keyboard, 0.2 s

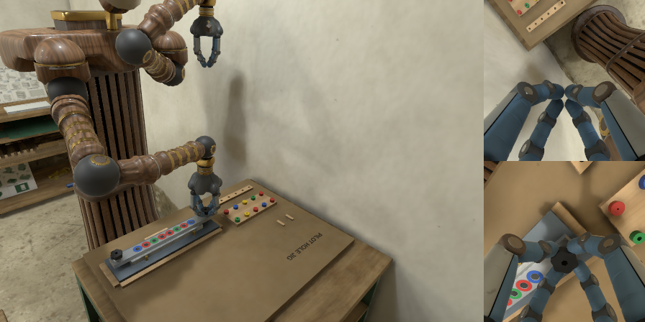R -113 764 1022, 0 100 0, 71 0 -70, 29, tips 0 -25 177, 25 -6 177, 7 24 177, -23 8 177. L -137 245 1351, 0 100 0, -57 0 -82, 10, tips 0 14 179, 14 0 178, 0 -15 179, -14 0 178. Base. Camera 867, 2 46 89, 100 -4 0

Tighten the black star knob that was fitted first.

R> q1 x14 thumb -1 -24 15 index 36 -14 28 middle 12 34 27 ring -34 15 27 L> x1
